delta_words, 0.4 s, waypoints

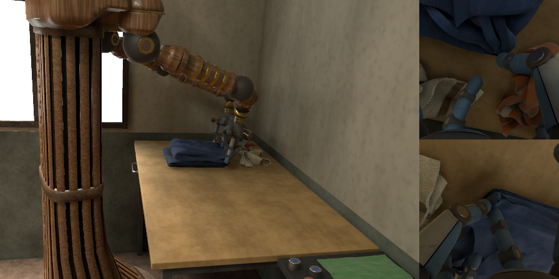R 150 612 1988, -17 99 3, -97 -17 19, 1, tips 0 -10 181, 115 0 177, 0 11 184, -123 0 175. L 140 618 2237, -1 100 0, -98 0 19, 35, tips 0 27 179, 146 0 157, 0 -27 178, -146 0 157. Base. Camera 1484, 2 26 97, 100 -7 0

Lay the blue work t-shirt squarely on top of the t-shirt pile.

R right 5 down 7 away 1 tipleft 1 close 1t500514492i500500499m501478489r494500496 L right 5 down 3 away 2 tipaway 0 open 1t500500499i500500500m500500500r500500500 B500500500
